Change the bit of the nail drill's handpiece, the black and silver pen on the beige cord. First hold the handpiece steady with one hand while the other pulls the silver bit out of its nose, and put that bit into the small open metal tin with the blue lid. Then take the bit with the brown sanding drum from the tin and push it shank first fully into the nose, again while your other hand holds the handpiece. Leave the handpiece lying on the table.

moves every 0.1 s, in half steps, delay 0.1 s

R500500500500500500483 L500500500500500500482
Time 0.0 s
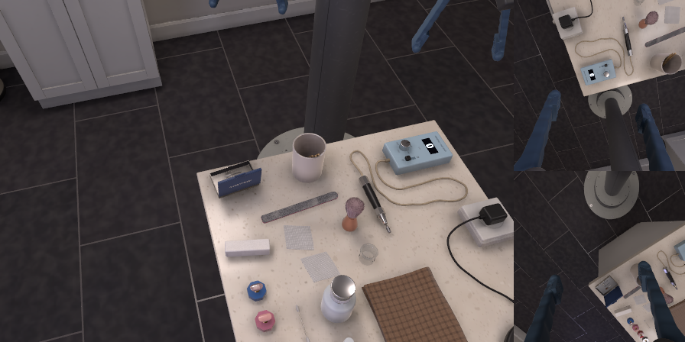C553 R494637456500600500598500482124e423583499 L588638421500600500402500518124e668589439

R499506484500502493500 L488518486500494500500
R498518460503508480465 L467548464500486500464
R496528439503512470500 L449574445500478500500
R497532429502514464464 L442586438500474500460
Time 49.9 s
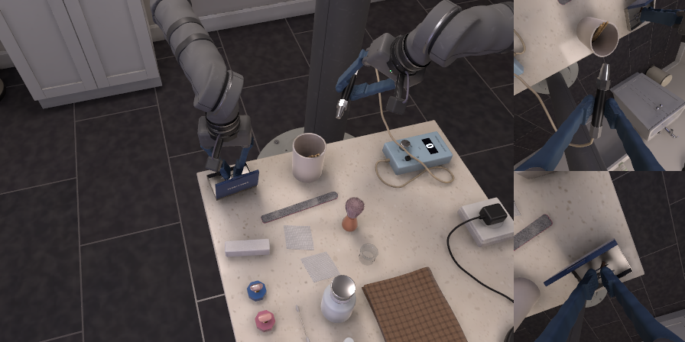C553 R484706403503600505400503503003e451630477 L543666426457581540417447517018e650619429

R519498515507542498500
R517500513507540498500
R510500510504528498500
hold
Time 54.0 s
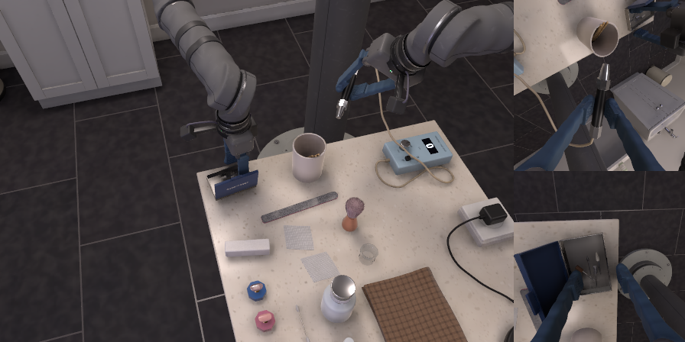C553 R486711408498600503461496592056e450634480 L543666426457581540417447517018e650619429

R494500498
R494500498
R492502497
R492502497
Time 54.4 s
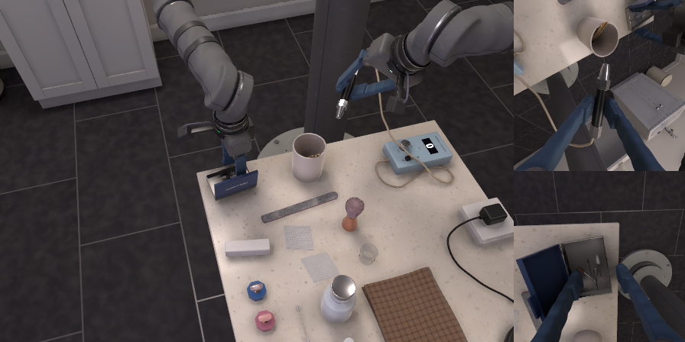C553 R485711407498600503461496592056e450634480 L543666426457581540417447517018e650619429

R492500497
R492500497
R491500495
R491498495
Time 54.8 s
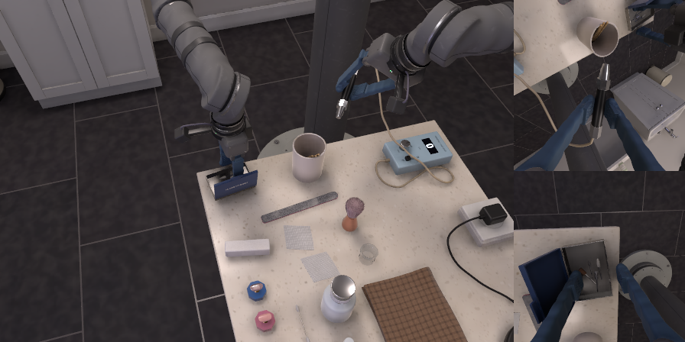C553 R483711407498600503461496592056e450634480 L543666426457581540417447517018e650619429

R494492498
R497484498
R498476499
R500474500
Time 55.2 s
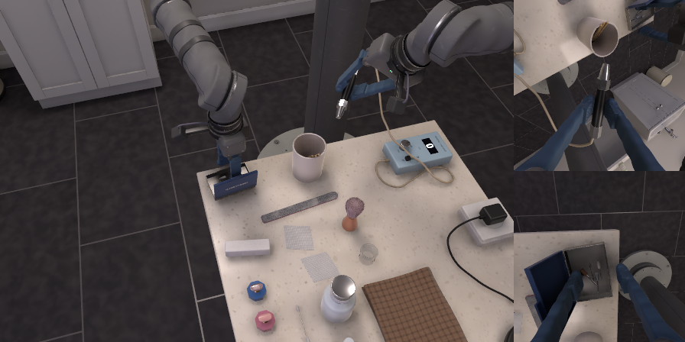C553 R482710406498600503461496592056e450633480 L543666426457581540417447517018e650619429

R500482500
hold
hold
hold
R499500502500486497479
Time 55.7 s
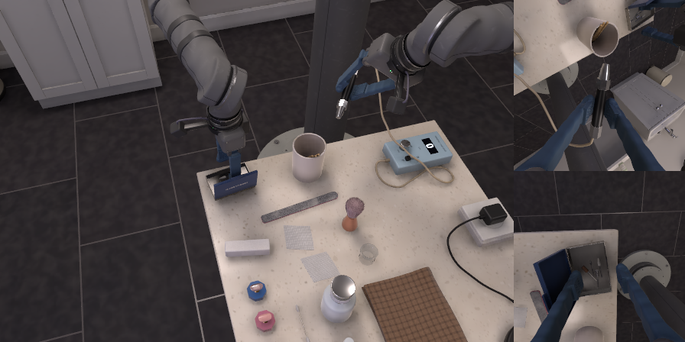C553 R482707406498600503461496592056e449631479 L543666426457581540417447517018e650619429

R499500502500470497500
R499500502499458494500
R499500502499456494500
R499498502499456494500
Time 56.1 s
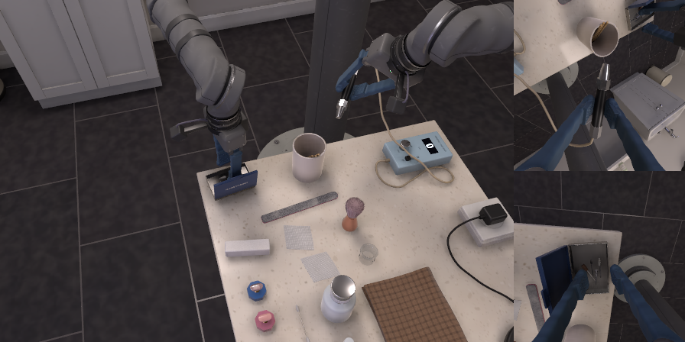C553 R482707406500600503448497585035e448630480 L543666426457581540417447517018e650619429

R499498502499456494500
R500498500499456494500
R499500502499456494500
R499500502501456496500
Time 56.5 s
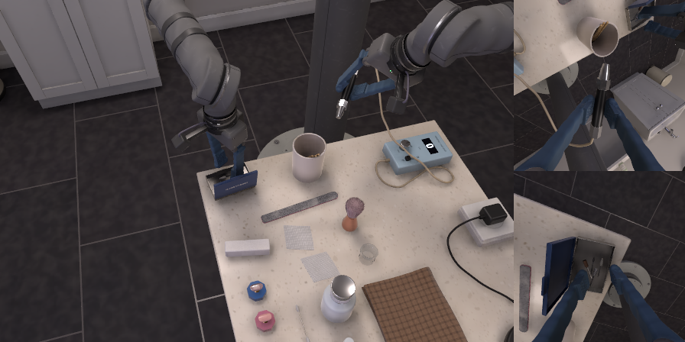C553 R482707406502600503426500567035e446629480 L543666426457581540417447517018e650619429

R499500502500456497500
R499500502498456496500
R499500502499456494500
R498500503499456494500
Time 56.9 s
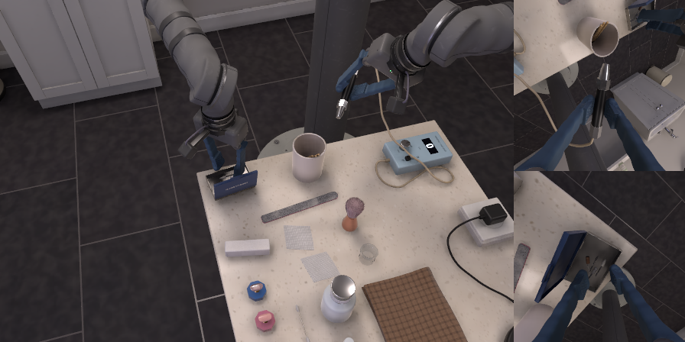C553 R482707407504600503410502545035e446627480 L543666426457581540417447517018e650619429

R499500502499456494500
R499500502499456494500
R497500500499456494500
R499500502499456494500
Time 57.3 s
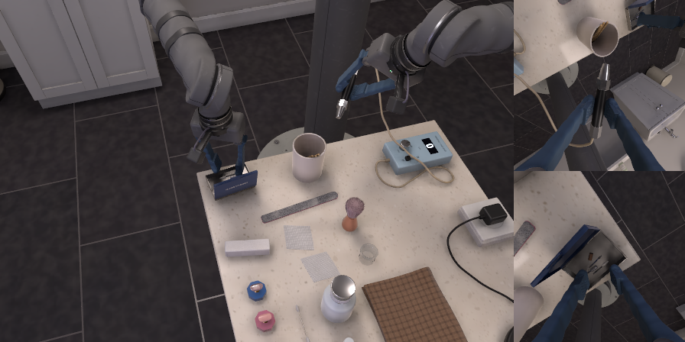C553 R481707407506600504402505518035e445626480 L543666426457581540417447517018e650619429

R499498502501456496500
R498498503501456496500
R499498502498456496500
R498500503499456494500
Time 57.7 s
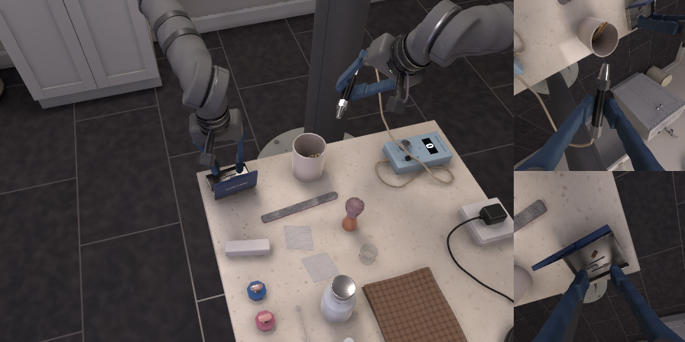C553 R481706407508599507401508490035e445624479 L543666426457581540417447517018e650619429

R498500503499456494500e501500498
R499500502499456494500
R499500502499456494500
R499500502498456496500
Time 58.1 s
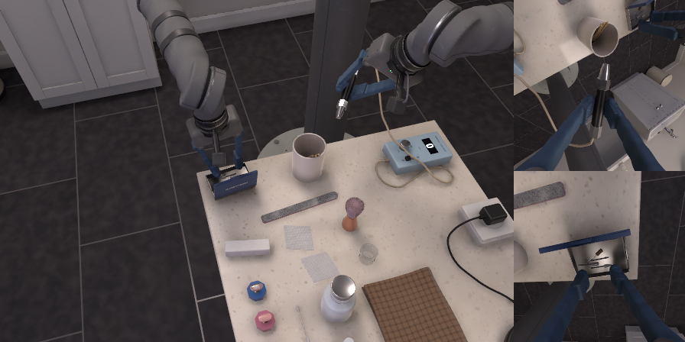C553 R481706408509599508408512464035e445624479 L543666426457581540417447517018e650619429

R499500502500456497500
R499500502499454494500
R499500502499454494500
R499500502499456494500
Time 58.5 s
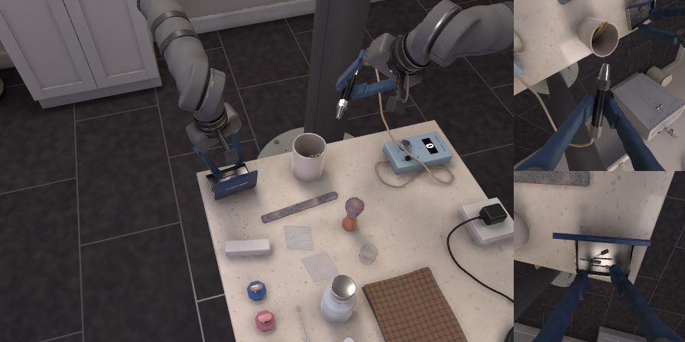C553 R481706408509599510422514439035e446622478 L543666426457581540417447517018e650619429

R499500502501460496500
R499500502500472497500
hold
hold
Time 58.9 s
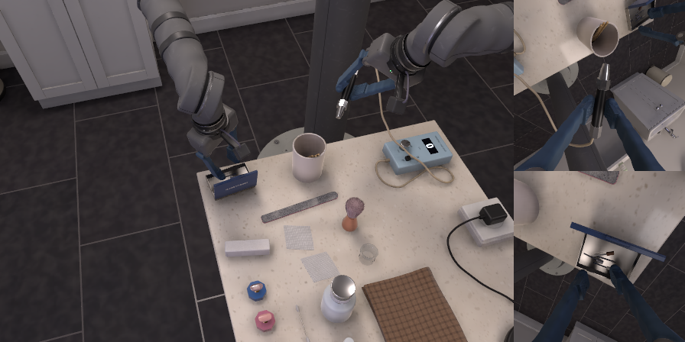C553 R480707408510599513440516422035e447621477 L543666426457581540417447517018e650619429

hold
R508504493
R515508487
R522512481
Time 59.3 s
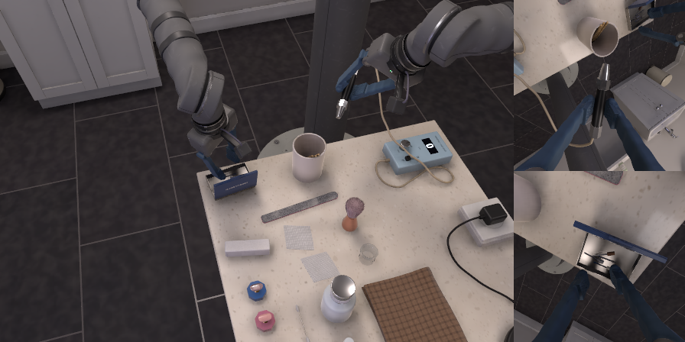C553 R480707408510599512441516421035e448621476 L543666426457581540417447517018e650619429

R522512481
R514512488
R508510493
R501510498
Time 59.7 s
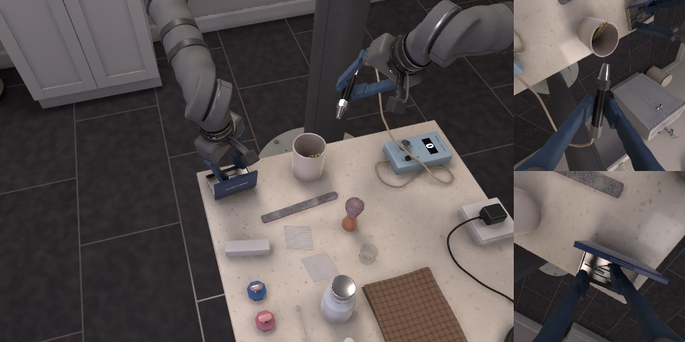C553 R484709405510599513441516421035e453622474 L543666426457581540417447517018e650619429

R500508500
hold
hold
hold
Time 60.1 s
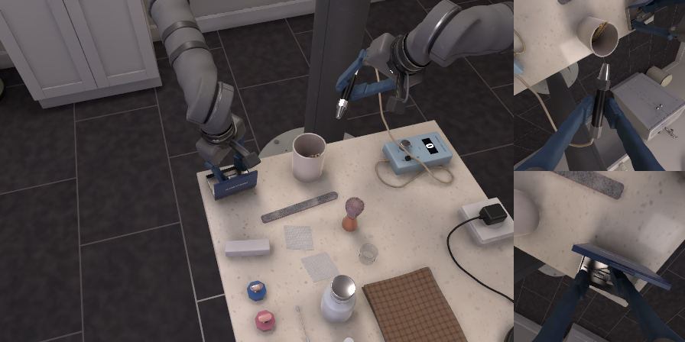C553 R484710405510599512441516421035e453623474 L543666426457581540417447517018e650619429

R498504499
hold
R498504496
hold
R497504498499500502500
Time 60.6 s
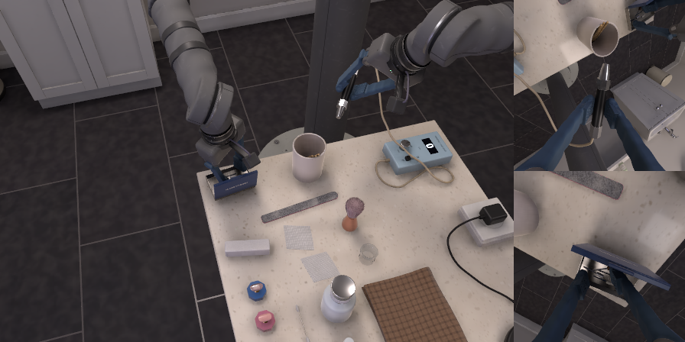C553 R484710405510599512441516421035e454623473 L543666426457581540417447517018e650619429

R497504498
hold
hold
hold
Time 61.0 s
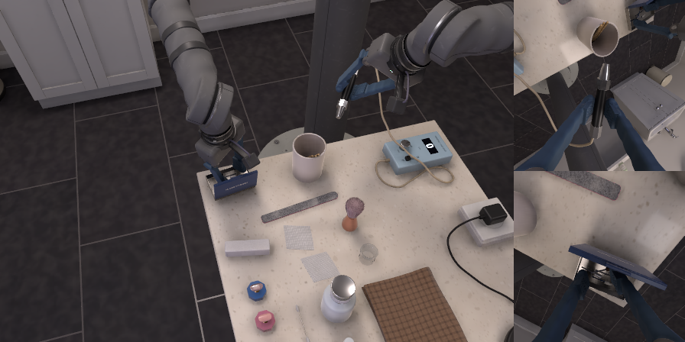C553 R484710404509599511441515421035e454623473 L543666426457581540417447517018e650619429

hold
hold
R500504500499500502500
R498504499498500503500
